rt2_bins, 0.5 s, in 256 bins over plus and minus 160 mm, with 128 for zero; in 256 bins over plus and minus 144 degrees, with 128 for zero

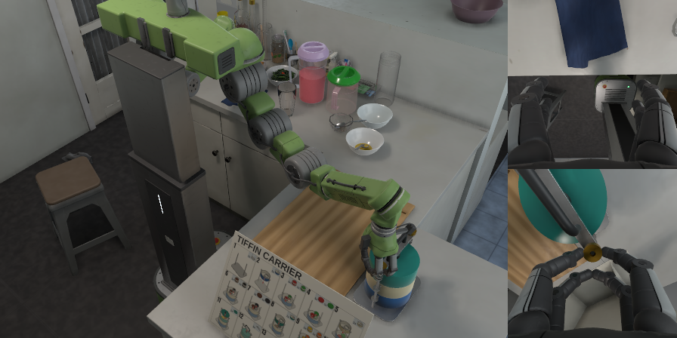R -49 -770 205, 0 0 -100, -52 -85 0, 22, tips 18 -18 146, 18 20 146, -18 5 142, -18 -7 142. L 459 263 151, 0 0 -100, 0 -100 0, 126, tips 18 74 147, 18 -74 147, -18 -74 147, -18 74 147. Base. Camera -818 -1088 1253, 54 52 -66, 66 -75 -5

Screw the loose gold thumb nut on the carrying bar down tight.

0 129 130 128 128 128 118 241 128 125 129 128 131 129 128 129 128 128 127 128 128 128 128 128 128 128 0 128 128 128 128 128 128 128 128 128 128 128 128 128 128 128
